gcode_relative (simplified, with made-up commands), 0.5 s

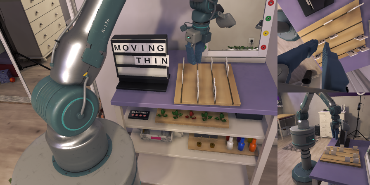R 630 -64 155, 3 7 -100, 96 -28 0, 18. Camera -179 -437 638, 60 54 -58, 61 -79 -11

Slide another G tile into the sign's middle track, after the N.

G91 G1 X3.6 Y-40.2 Z-10.5 A-0.1 B0.4 C-19.7 S18.0
